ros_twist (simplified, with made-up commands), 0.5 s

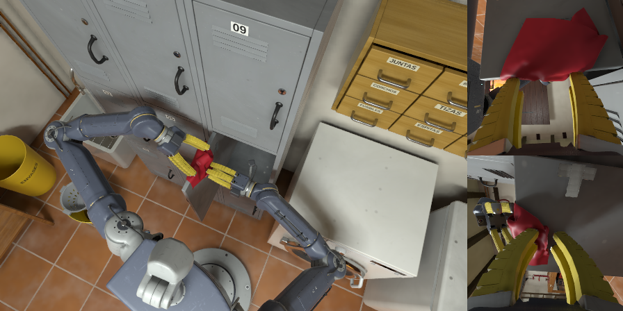R 394 200 1140, -19 98 0, 0 0 -100, 25. L 379 228 1221, 17 -74 -65, 97 23 0, 85. Camera 131 -128 2229, 31 25 -92, 60 -80 -1

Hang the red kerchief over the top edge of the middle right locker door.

right_twist: {linear: {x: 0.002, y: -0.009, z: -0.001}, angular: {x: 0.00, y: 0.00, z: 0.00}}
right_gripper: {position: 0.031}
left_twist: {linear: {x: 0.000, y: 0.000, z: 0.000}, angular: {x: 0.00, y: 0.00, z: 0.00}}
left_gripper: {position: 0.085}
